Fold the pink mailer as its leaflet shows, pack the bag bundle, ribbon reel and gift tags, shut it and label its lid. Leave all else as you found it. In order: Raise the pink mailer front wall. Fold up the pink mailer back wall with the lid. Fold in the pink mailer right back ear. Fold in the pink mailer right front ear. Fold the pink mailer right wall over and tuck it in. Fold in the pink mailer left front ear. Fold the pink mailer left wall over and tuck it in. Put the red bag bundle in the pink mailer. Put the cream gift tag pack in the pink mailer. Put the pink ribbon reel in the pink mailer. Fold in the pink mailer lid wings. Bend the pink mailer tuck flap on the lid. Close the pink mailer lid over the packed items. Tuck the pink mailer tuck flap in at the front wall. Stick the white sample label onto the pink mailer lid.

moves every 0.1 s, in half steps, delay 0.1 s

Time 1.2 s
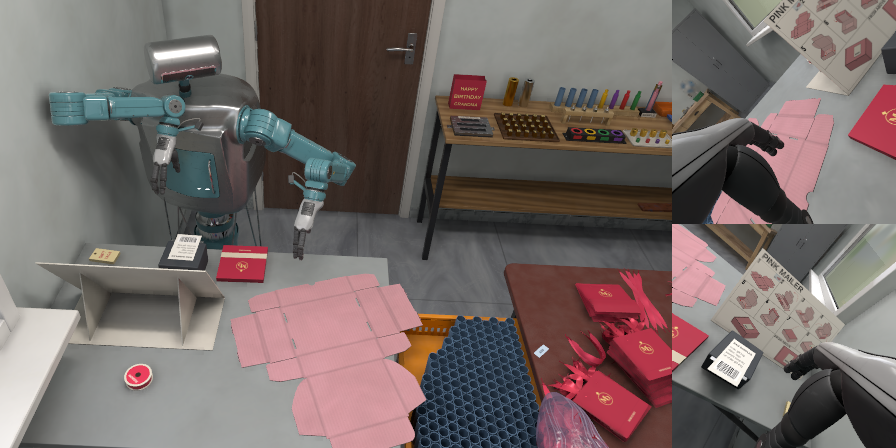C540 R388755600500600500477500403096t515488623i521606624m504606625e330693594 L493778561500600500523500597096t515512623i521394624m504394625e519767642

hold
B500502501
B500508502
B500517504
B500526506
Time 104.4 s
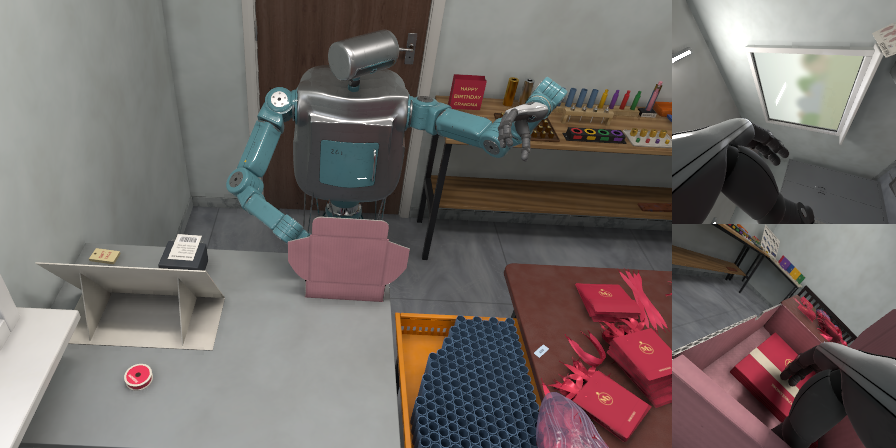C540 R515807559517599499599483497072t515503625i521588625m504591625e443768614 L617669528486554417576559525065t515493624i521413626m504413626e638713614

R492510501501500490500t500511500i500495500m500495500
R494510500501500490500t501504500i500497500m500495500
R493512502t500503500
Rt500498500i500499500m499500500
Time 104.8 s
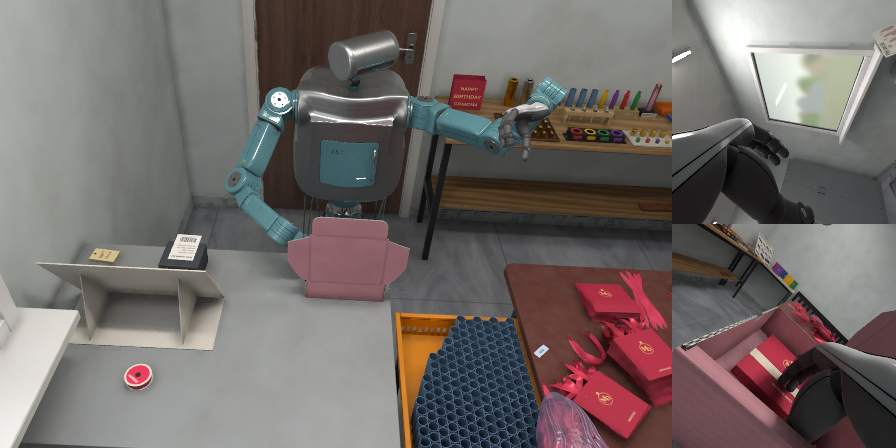C540 R515807559522598499597478496054t515512625i521580625m504582625e442769616 L618669528486554417576559525065t515493624i521413626m504413626e638713614

Rt500504500i500496500m500498500
Rt501509499i500493499m500496499
Rt501512499i500492499m500495499
Rt500498500i500502500m500499500
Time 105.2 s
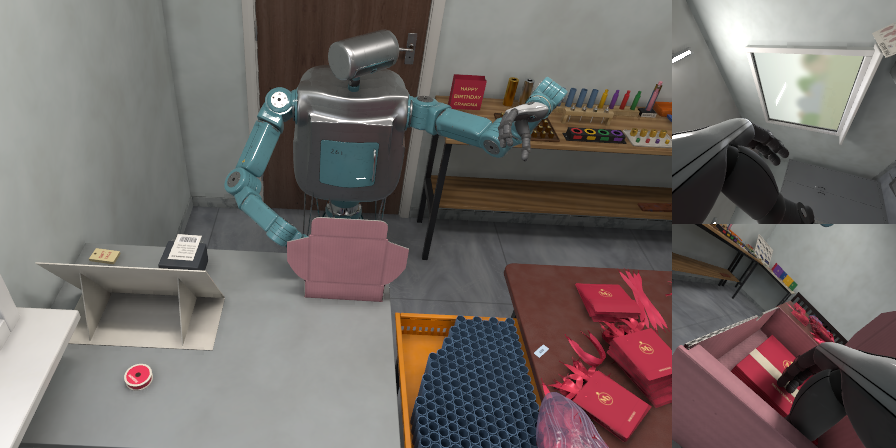C540 R514807559523597499597477496044t515519624i521577625m504579625e441769617 L617669528486554417576559525065t515493624i521413626m504413626e638713614

Rm500501501
R500504500t499491501i500504501m500502501
R500498500t499484500i500508500m500508501
R500484500t499477500i500511500m500516501
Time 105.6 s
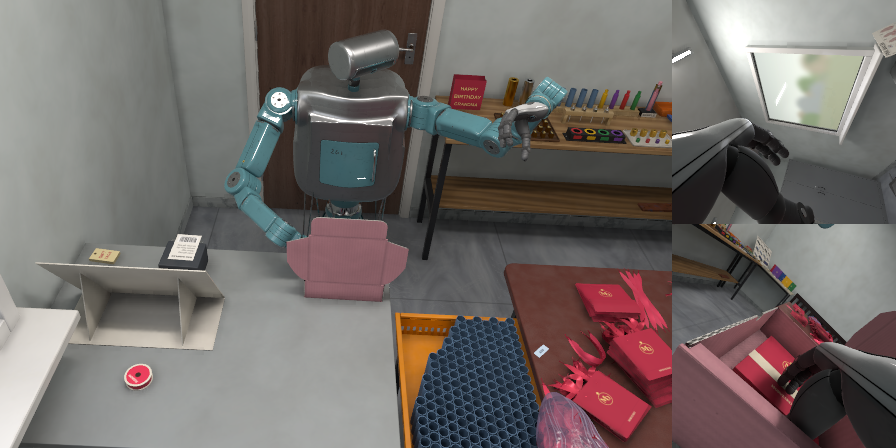C540 R514807559524597499597476496043t516520624i521579625m504577625e441770617 L617669528486554417576559525065t515493624i521413626m504413626e638713614

R503446500t500475499i500511500m500515500
R508410499t500481498m500507499
R513402506500508503500t500496500e483462483
R518414513498520509500t500506501m500499500
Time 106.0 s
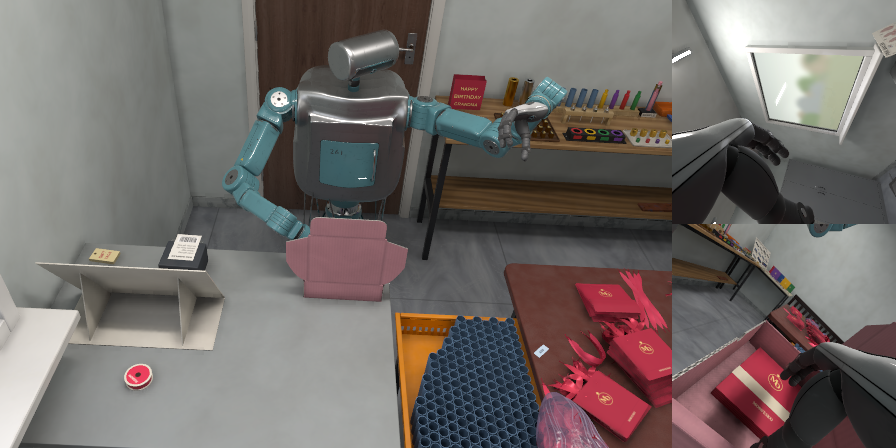C540 R515794559523597499597477495084t515493623i521591626m504593625e440766615 L617669528486554417577559525065t515493624i521413626m504413626e638713614

R521440521497532513500t500509501
R522464527495540517500
R522478530497544519500
R522480530497544519500
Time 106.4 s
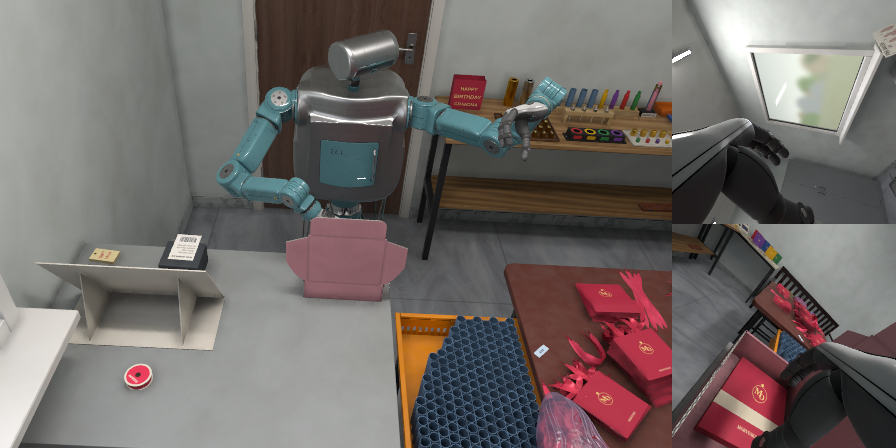C540 R519783564511599492595487472076t515501624i521591626m504592625e436761613 L617669528486554417577559525065t515493624i521413626m504413626e638713614

R523482528495544517500
R522482527495544517500
R520486523497540516500
R514488517497532513500
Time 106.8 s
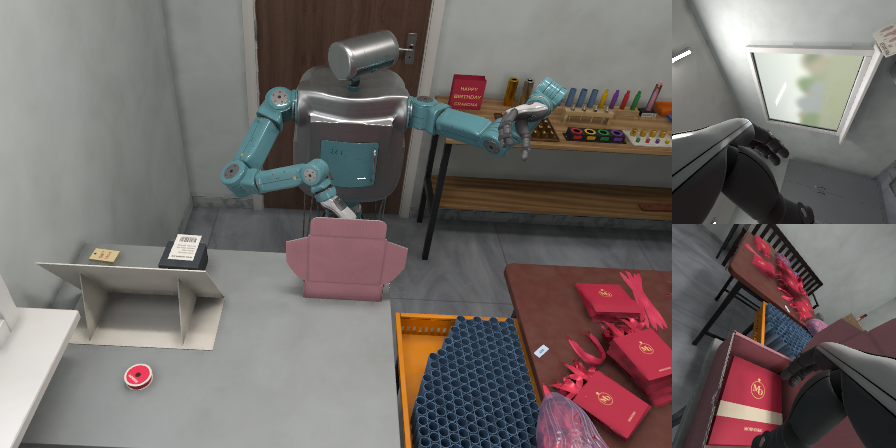C540 R523779570495599487583497444075t515501624i521591626m504592625e440758610 L617669528486554417576559525065t515493624i521413626m504413626e638713614

R508494509498518506500
R503498503499506502500
hold
hold
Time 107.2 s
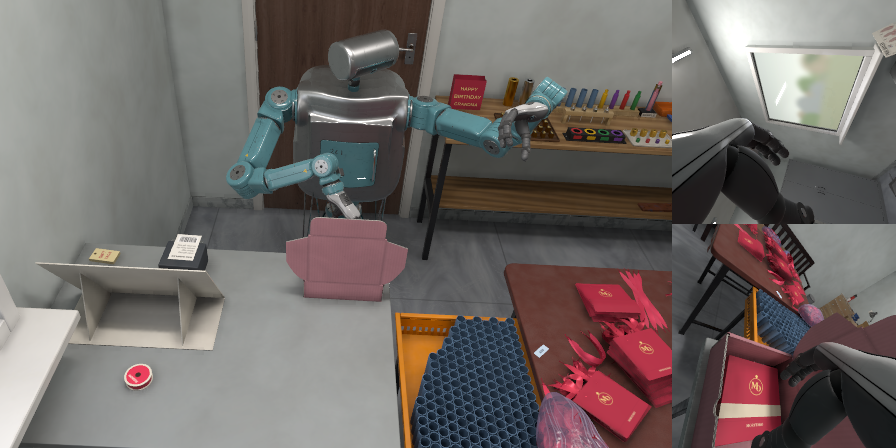C540 R524778571489599487576500434075t515501624i521591626m504592625e445757607 L617669528486554417577559525065t515493624i521413626m504413626e638713614

hold
Re515524508
R500500500e531548516
Re541558523
Re546556524
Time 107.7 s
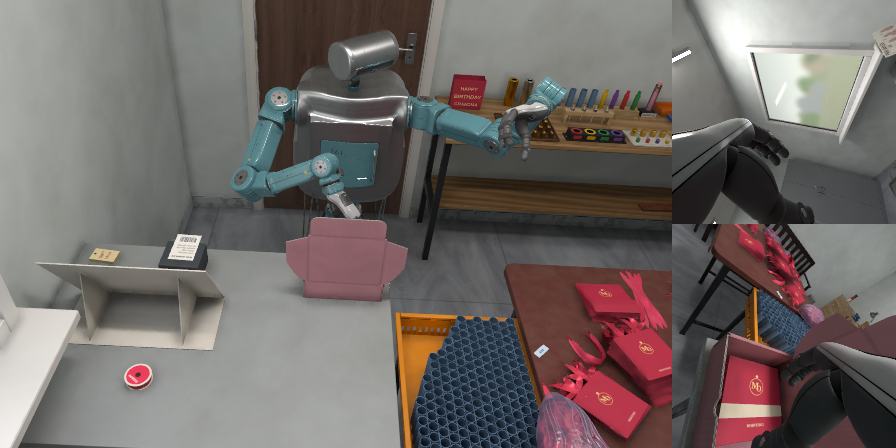C540 R524778571489599487576500435075t515501624i521591626m504592625e448762609 L617669528486554417577559525065t515493624i521413626m504413626e638713614

Re546550524
Re532530515
hold
hold
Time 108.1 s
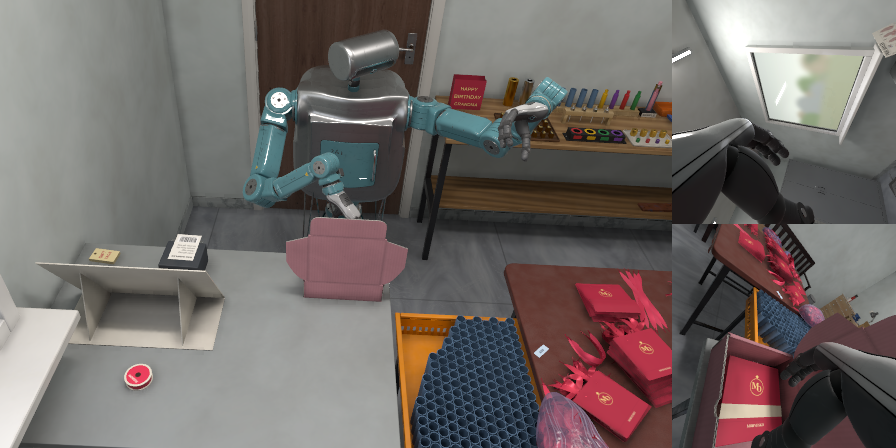C540 R524778571489599487576500435075t515501624i521591626m504592625e456772614 L617669528486554417576559525065t515493624i521413626m504413626e638713614

hold
B501499497
B504495489
B508490477
B511485465
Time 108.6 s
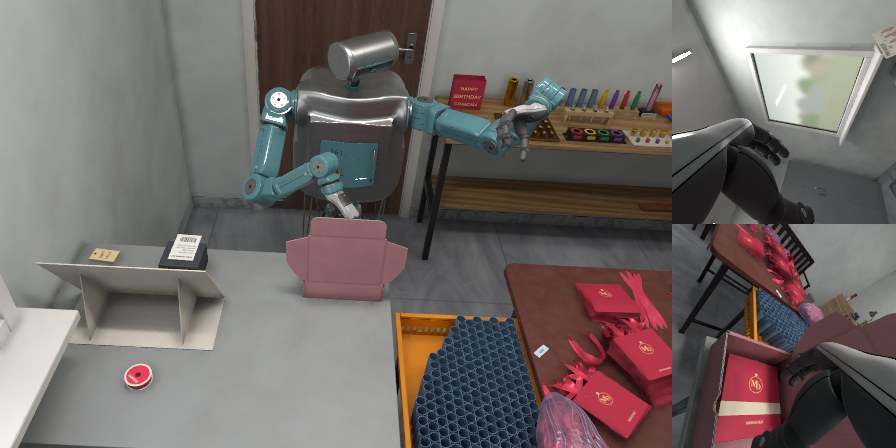C540 R522778571489598487575500434075t515501624i521591626m504592625e455772614 L615669527485553417577559524065t515493624i521413626m504413626e636713612

B514480455
B517475446
B520472438
B522470432
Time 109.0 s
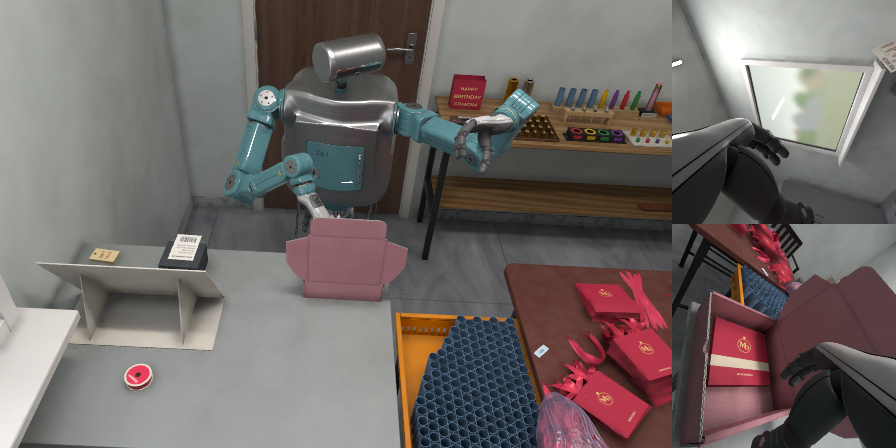C540 R497778567487598489565500424075t515501624i521591626m504592625e436772619 L583669511474554420579559514065t515493624i521413626m504413626e616713593

B523467428
B523466424
B523465423
B524465423
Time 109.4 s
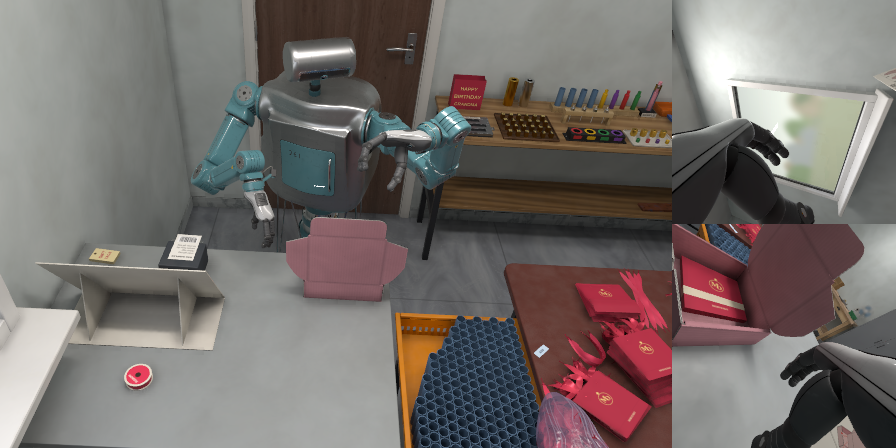C540 R455778568485599492547500412075t515501624i521591626m504592625e407772632 L527669494457554427581559496065t515493624i521413626m504413626e577713567

B523466426
B522469430
B520471436
B518474442
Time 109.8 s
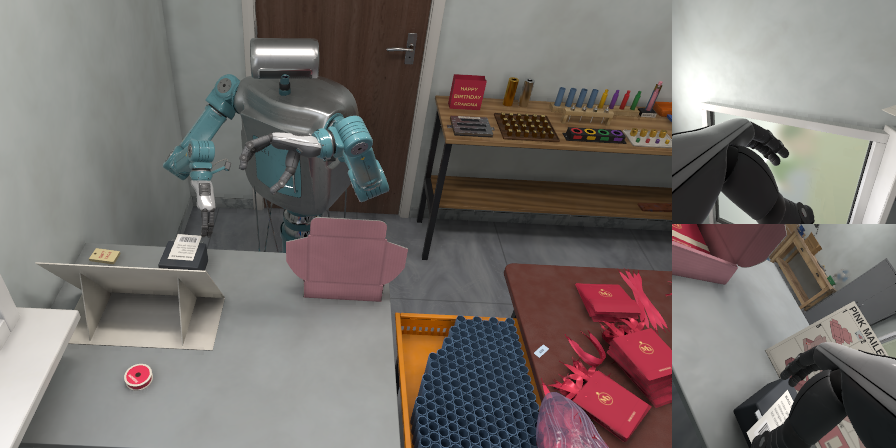C540 R413778579484599495526500403075t515501624i521591626m504592625e381772652 L466669491442554439578559478065t515493624i521413626m504413626e531713550

R502500501 B515478451
B512483461
B509488472
B506493483
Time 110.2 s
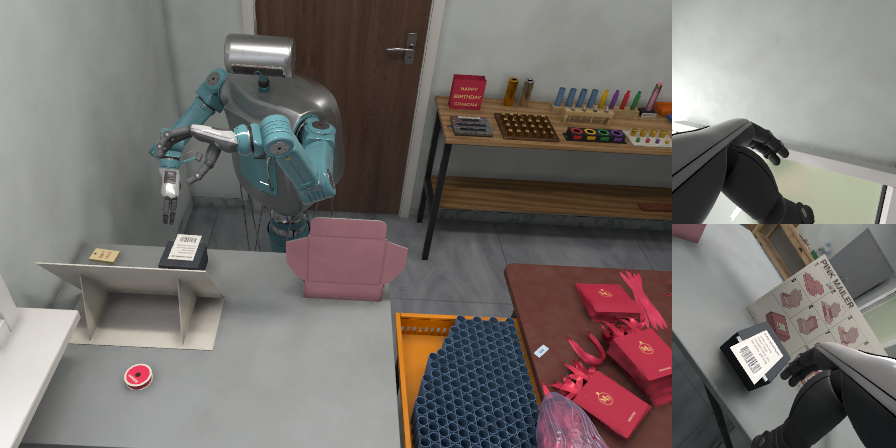C540 R386778592483599498511500401075t515501624i521591626m504592625e366772669 L425669496433554449573559466065t515493624i521413626m504413626e499713545

B504498493
B508504494
B519510487
B533515478
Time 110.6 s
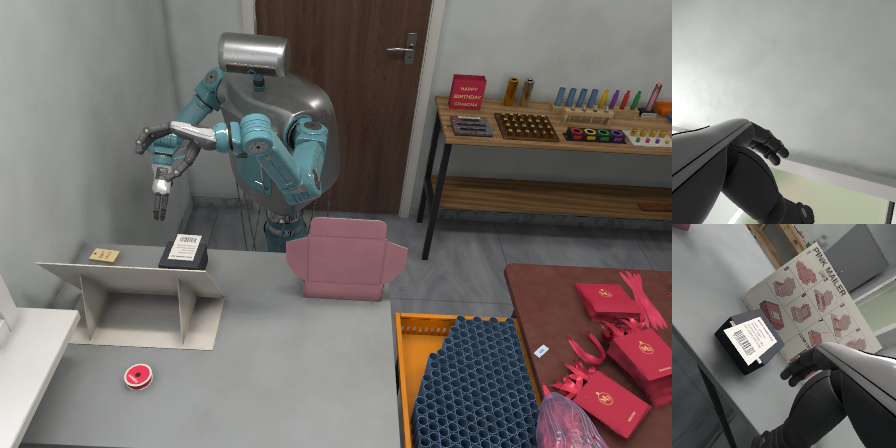C540 R381778594483599498507499400075t515501624i521591626m504592625e363772672 L416669498431553451572559464065t515493624i521413626m504413626e491713543

B544519472
B551523467
B554524465
B553524465
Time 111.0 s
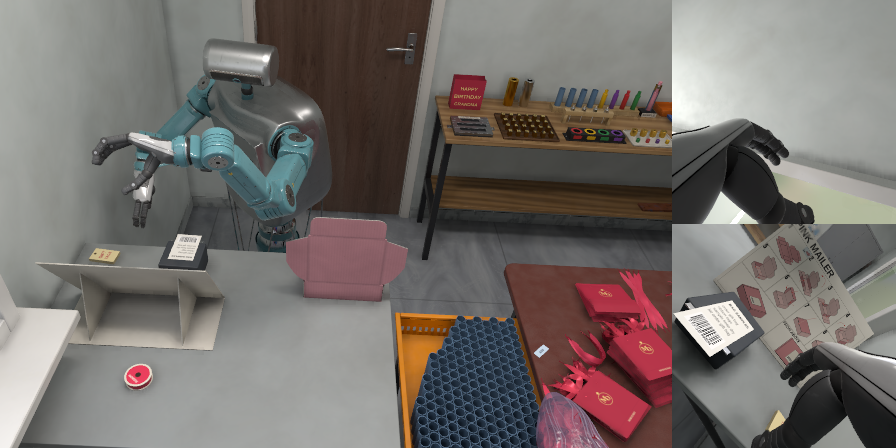C540 R367778583483599500499500400075t515501624i521591626m504592625e356772662 L394669484428554457569559458065t515493624i521413626m504413626e473713524

B549522467
B541518472
B531514480
B518508488
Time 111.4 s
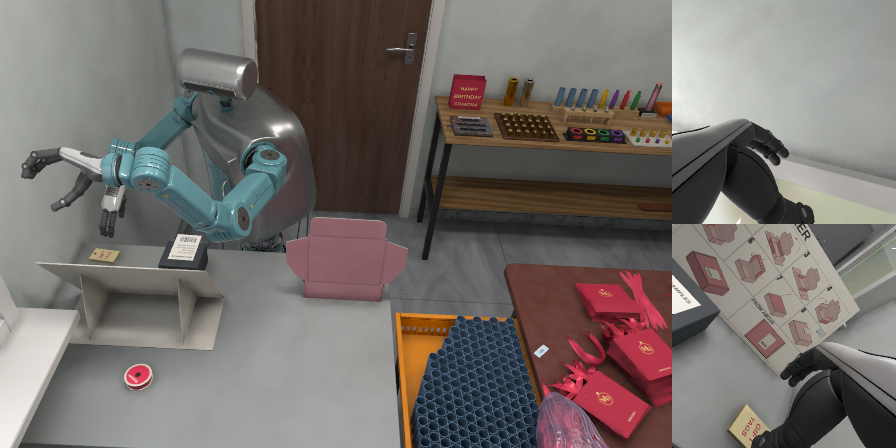C540 R348778572483599502489500401075t515501624i521591626m504592625e345772652 L366670470424554464564559451065t515493624i521413626m504413626e448713502

hold
hold
hold
hold
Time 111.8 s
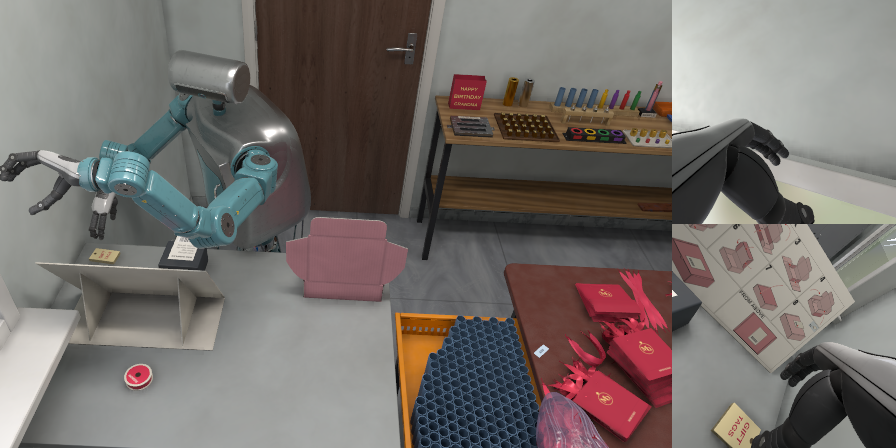C540 R345778570483599502487500401075t515501624i521591626m504592625e343772650 L360669469423554466563559450065t515493624i521413626m504413626e443713498

hold
hold
hold
hold
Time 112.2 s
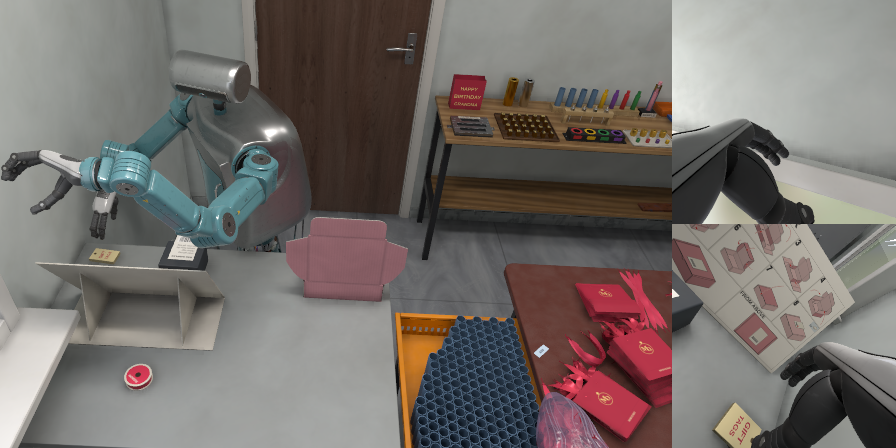C540 R345778570483599502487500401075t515501624i521591626m504592625e343772650 L360669469423554466563559450065t515493624i521413626m504413626e443713498

Rt500499500i500501500m500501500 L515524498505500494500t500501500i500499500m500499500
R500502500t500496500i500504500m500504500e492492506 L531552498512498486500t500507500i500493500m500493500
Re491492508 L545574494517496478500t500513500i500488500m500488500
L549588492519496472500t500515500i499487500m500485500
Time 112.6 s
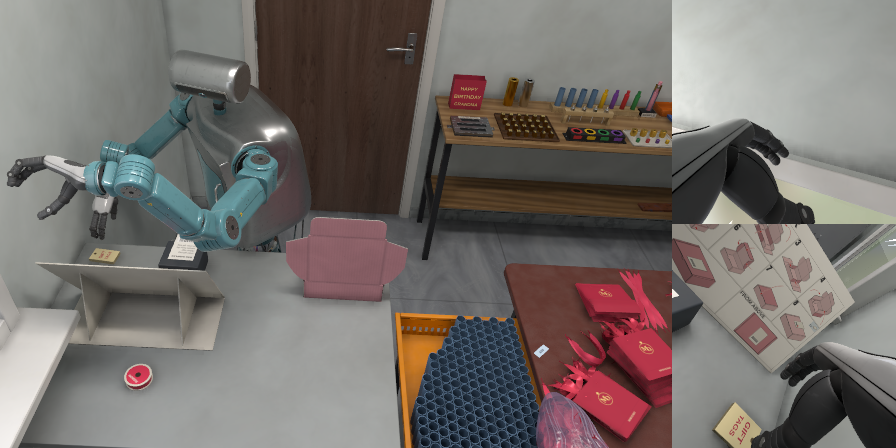C540 R345778570483599502487500401078t515500624i521593626m504593625e343772651 L363674468426558468566558453069t515495625i522411626m504411626e446716497

R500500500 L549594492521496470500t500511499
L548596491522494469500i500495499
L545598488522494466500
L540600490519494466500
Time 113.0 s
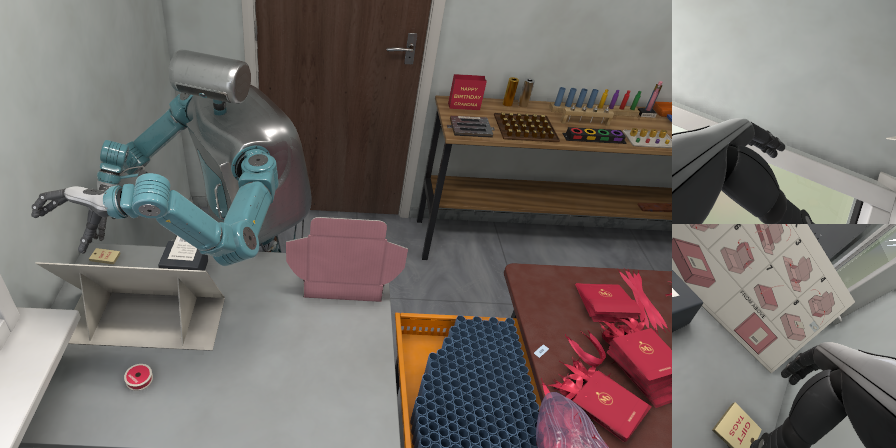C540 R345778570483599502487500401083t515497624i521595626m504596625e342771651 L374694467441577475579549464096t515510624i521398625m504397626e456723495

L535602491516494469500
L530604489514496472500
L525606490513498476500e538524502
L519608493511498478500
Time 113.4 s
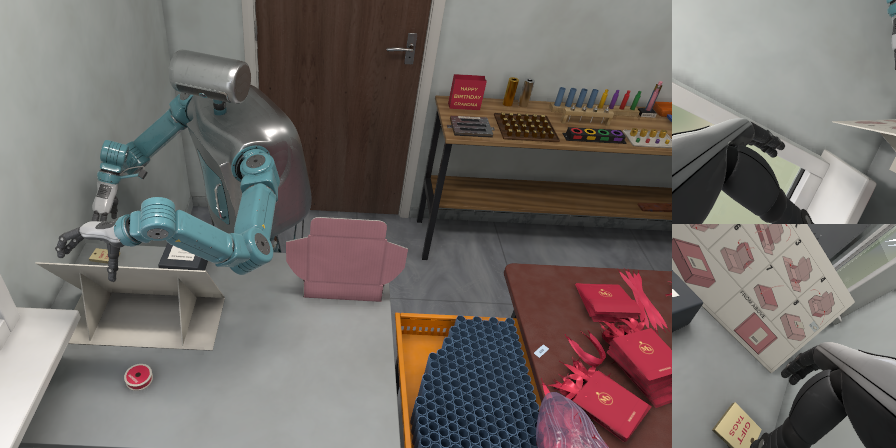C540 R345778570483599502487500401083t515497624i521595626m504596625e342771651 L382714466458589482589536472096t515511624i521396625m504396626e464729495

L518608495509498481500
L515608495507498482500
L514610493506500484500
R500502500 L514610493506500484500
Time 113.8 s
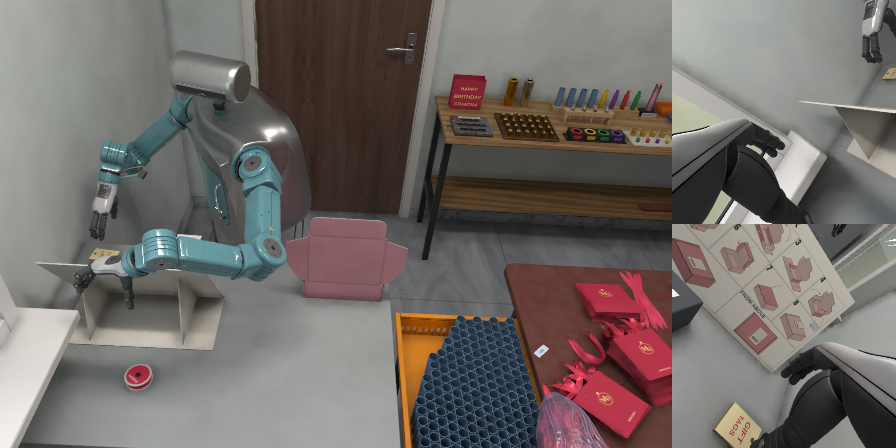C540 R345778570483599502487500401083t515497624i521595626m504596625e342771651 L387740464474596489594523476096t515511624i521396625m504396626e472734496

R494514500500500497500 L514610493505500486500
R487530502 L512610495505500486500
R482544505500500494500 L512612495506500487500
R479554506500500494500 L511612494508498485500
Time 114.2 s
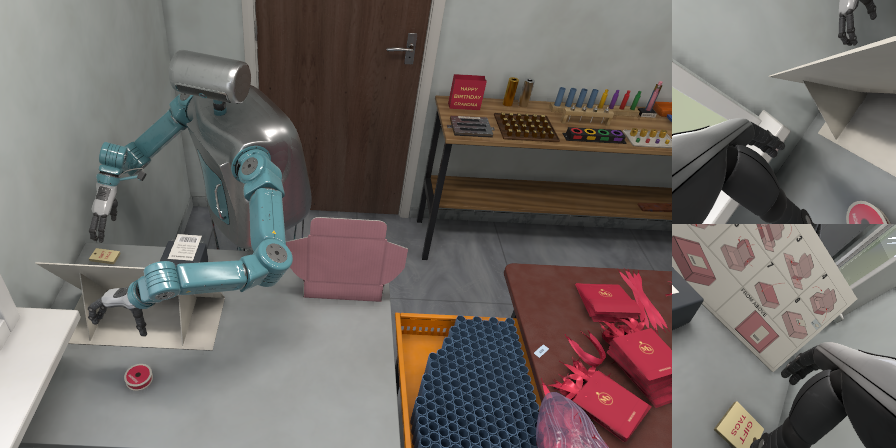C540 R344780570484599502487500401083t515497624i521595626m504596625e342773653 L390761463483598493596515477096t515511624i521396625m504396626e475740497

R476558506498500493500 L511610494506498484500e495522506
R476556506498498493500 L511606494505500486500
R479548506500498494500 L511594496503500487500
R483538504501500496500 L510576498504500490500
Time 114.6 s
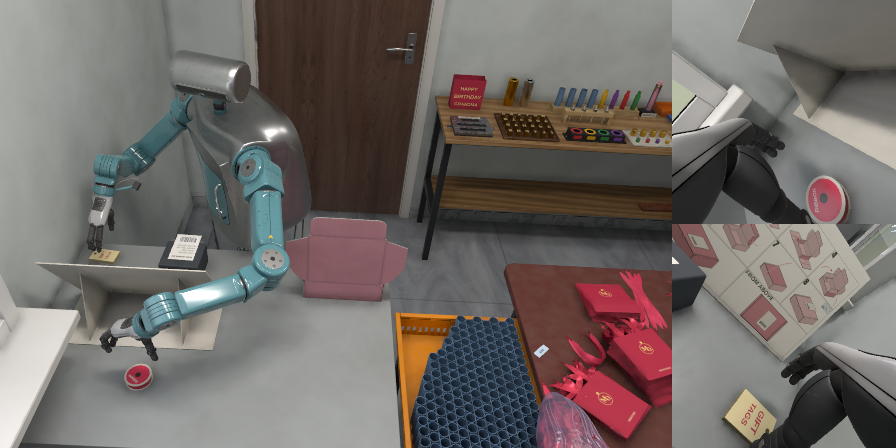C540 R339793572489599501487500401083t515497624i521595626m504596625e344777659 L393787462495600498597504478096t515511624i521396625m504396626e473746498

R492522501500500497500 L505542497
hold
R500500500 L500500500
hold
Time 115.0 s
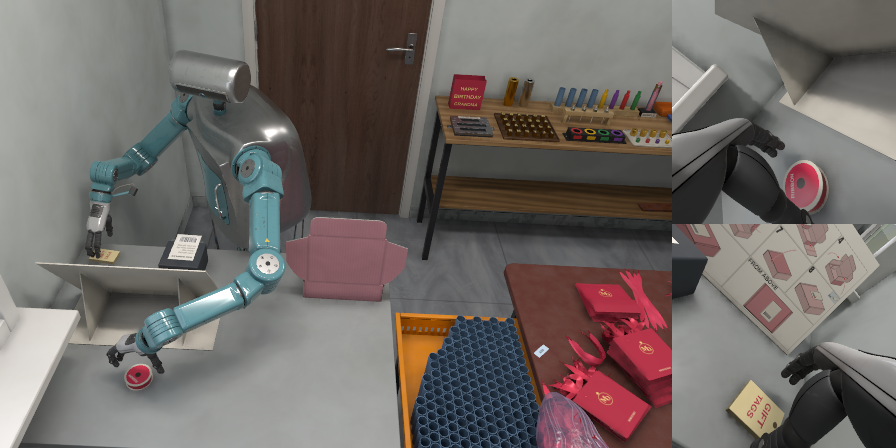C540 R337798572492600501488500401083t515497624i521595626m504596625e345778661 L395798462500600500597500478096t515511624i521396625m504396626e472749499

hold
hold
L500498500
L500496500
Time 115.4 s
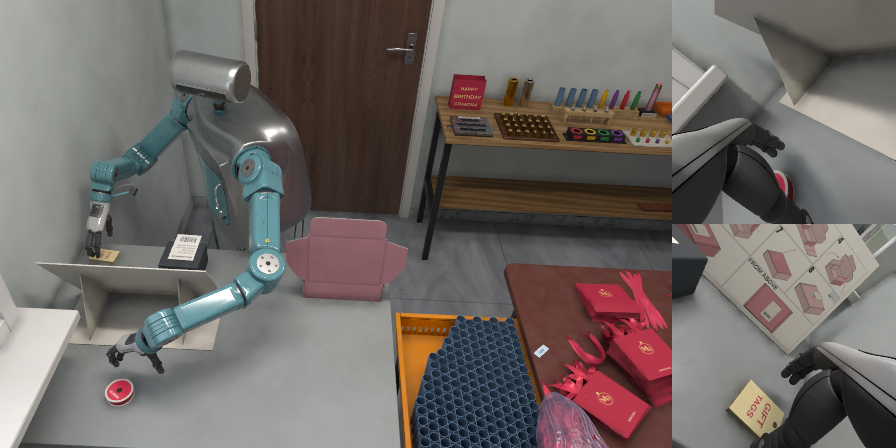C540 R337798572491600501488500401083t515497624i521595626m504596625e345778661 L395798462500600500598500478096t515511624i521396625m504396626e472749499

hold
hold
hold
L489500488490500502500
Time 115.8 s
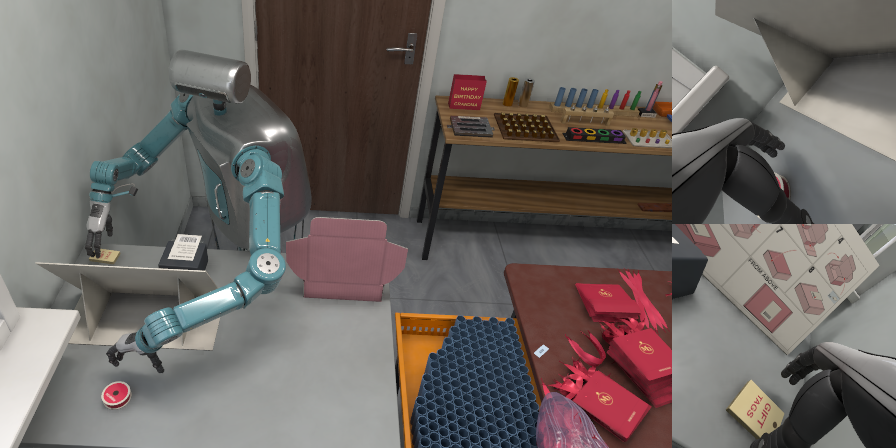C540 R337798572491600501488500401083t515497624i521595626m504596625e345778661 L395797462500600500598500478096t515511624i521396625m504396626e472749499

L478500473479500503500
L466500460468500506500
L460500455462500510500
L465500458467500508500
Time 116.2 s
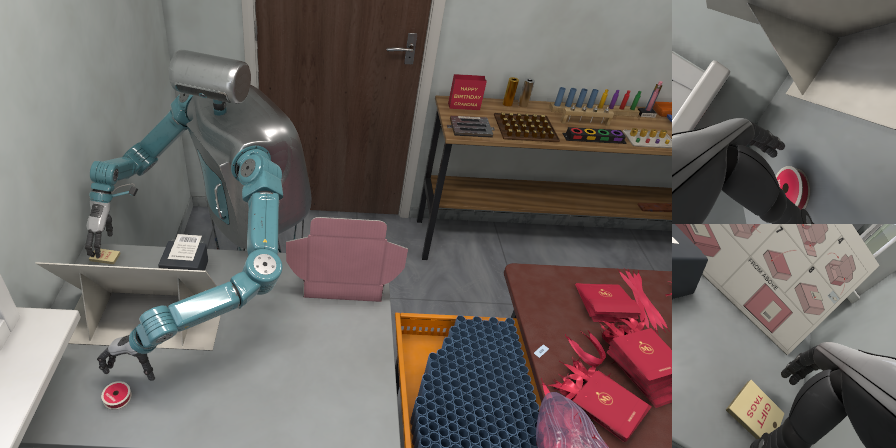C540 R337798572491600501488500401083t515497624i521595626m504596625e345778661 L391797456497599486598500478096t515511624i521396625m504396626e470749499

L472500468473500506500
L485500481483498504500
hold
hold
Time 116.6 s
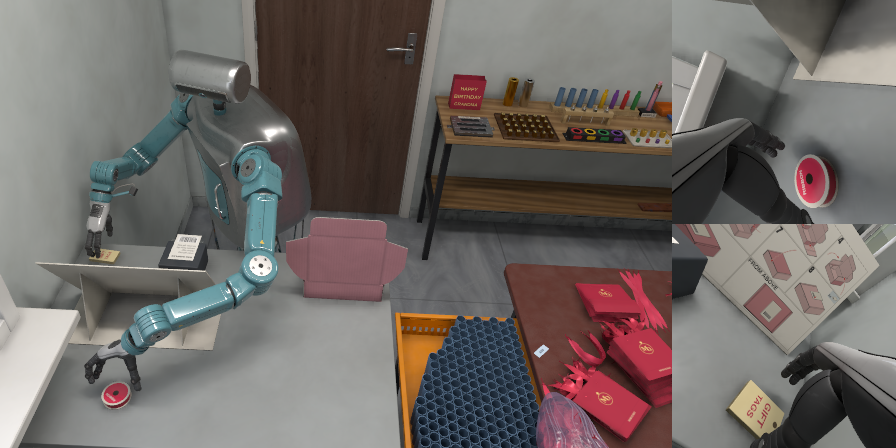C540 R337798572491600501488500401083t515497624i521595626m504596625e345778661 L385797448493594467598500478096t515511624i521396625m504396626e467751499

L500500500
R500502500t500504500i500498500m500497500 L498502499t500495501i500504501m500502500
R498514499t500506500i500496500m500495500 L496514499t500493501i500506501m500504500
R497528497t500506500m500495500 L494530498i500506500
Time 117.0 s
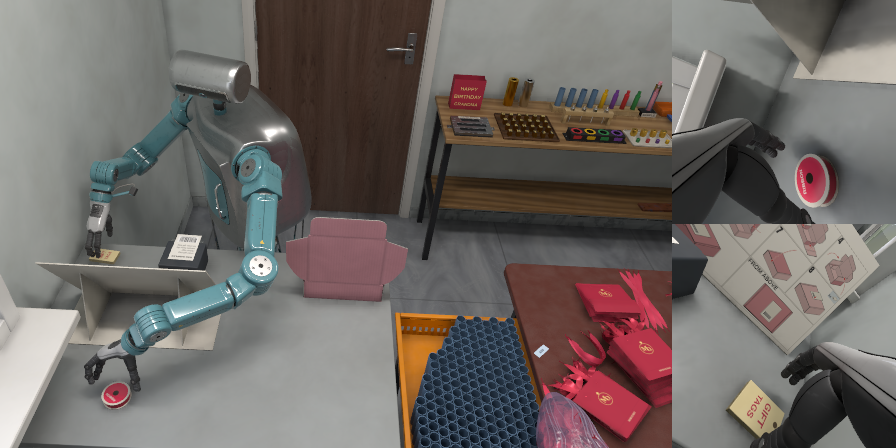C540 R337798572491600501488500401080t515499624i521594626m504594625e345778661 L384797448493594467598500479095t515508624i521399626m504397626e467751499

R494540498500502500500t500506500i500496500m500495500 L494542498t500495500i500504500m500504500
R496544499t500506500i500496500m500495500 L494542498t500496500i500503500m500504500
R498538499t500506500i500496500m500495500 L496536499t500496500i500504500m500504500
R500528500t500505500i500496500m500495500 L500528500t500496500m500504500
